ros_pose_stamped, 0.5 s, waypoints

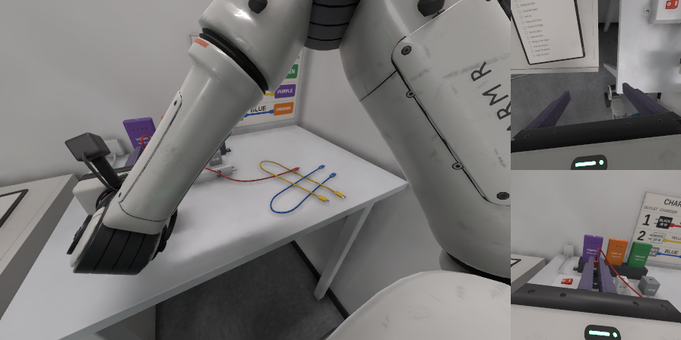R 565 -17 107, 99 -12 -9, -13 -99 -1, 10. L 401 281 134, 0 0 -100, 0 -100 0, 128. Base. Head -32 34. Camera 145 -47 289, 70 -44 -56, -53 -85 0
right_pose: {position: {x: 0.5647, y: -0.0175, z: 0.1070}, orientation: {x: 0.735, y: -0.049, z: 0.675, w: 0.040}}
right_gripper: {position: 0.0104}
left_pose: {position: {x: 0.4007, y: 0.2806, z: 0.1343}, orientation: {x: 1.000, y: 0.000, z: 0.001, w: 0.000}}
left_gripper: {position: 0.1280}
base: {forward: 0.0000, left: 0.0000, turn_left: 0.000}
head: {pan: -0.559, tilt: 0.594}

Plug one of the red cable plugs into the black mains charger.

right_pose: {position: {x: 0.5655, y: -0.0178, z: 0.1043}, orientation: {x: 0.736, y: -0.049, z: 0.674, w: 0.041}}
right_gripper: {position: 0.0003}
left_pose: {position: {x: 0.4004, y: 0.2803, z: 0.1356}, orientation: {x: 1.000, y: 0.000, z: 0.001, w: 0.000}}
